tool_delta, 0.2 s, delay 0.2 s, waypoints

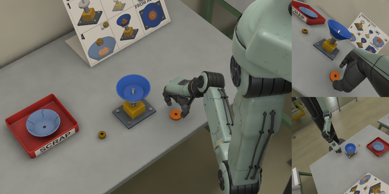R 98 1392 1061, 0 100 0, -66 0 75, 32, tips 19 20 149, 20 91 150, 8 52 89, -13 48 80. Base. Camera 1442, -1 78 62, 100 1 0

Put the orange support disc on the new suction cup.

R499501521500500500498t500502500i500499500m500500500r499500500 B501500500
